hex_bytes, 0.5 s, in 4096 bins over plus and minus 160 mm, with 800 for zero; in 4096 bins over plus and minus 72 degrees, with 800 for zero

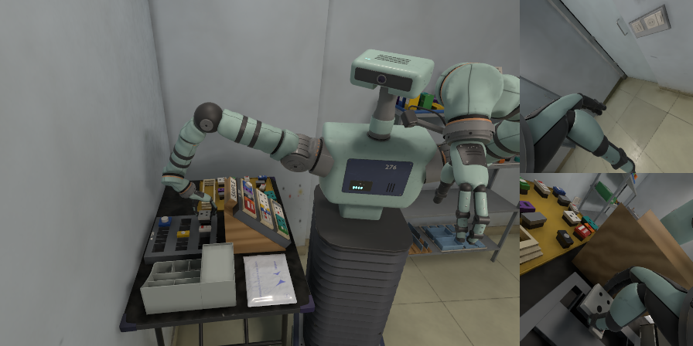R -209 696 967, 0 100 0, 99 0 11, 39, tips 13 12 104, 17 64 105, 3 64 105. L 301 281 388, 0 100 0, 12 0 99, 81, tips 13 10 103, 18 -89 104, 3 -90 105. Base. Camera 783, 0 47 88, 100 -1 0

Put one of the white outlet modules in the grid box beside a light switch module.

7FC80C86B7FB7FF7F8B168008008008008008008008008008018047FE800800800000800800800800800800800800800800800800
